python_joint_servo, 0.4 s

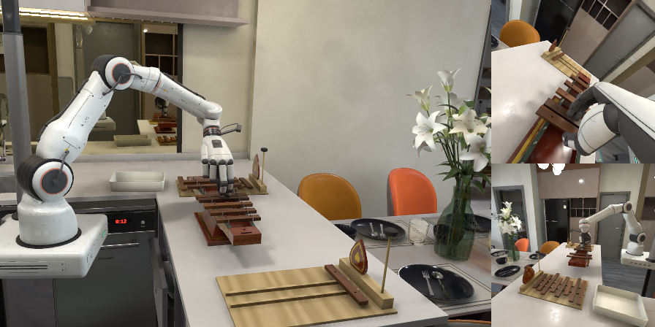R joints -40 30 85 -65 103 97, 570 256 144, 2 -1 -100, 18 -98 2, 36, tips 21 38 177, 34 95 178, 9 97 178, -13 57 89, -31 56 80. Torso joints 585. Base. Camera 476 -1143 589, 12 96 -24, 99 -11 5
arm.servo_j([-0.699, 0.529, 1.492, -1.135, 1.797, 1.690])
arm.gripper.move(0.036)
arm.move_thumb(0.021, 0.038, 0.177)
arm.move_index(0.034, 0.095, 0.178)
arm.move_middle(0.009, 0.097, 0.178)
arm.move_ring(-0.013, 0.057, 0.089)
arm.move_little(-0.031, 0.056, 0.080)
torso.move(0.585)
base.move(0.000, 0.000, 0.000)

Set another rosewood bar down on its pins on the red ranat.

arm.servo_j([-0.642, 0.440, 1.538, -1.163, 1.724, 1.587])
arm.gripper.move(0.035)
arm.move_thumb(0.021, 0.038, 0.176)
arm.move_index(0.034, 0.094, 0.178)
arm.move_middle(0.009, 0.095, 0.178)
arm.move_ring(-0.014, 0.057, 0.093)
arm.move_little(-0.030, 0.056, 0.084)
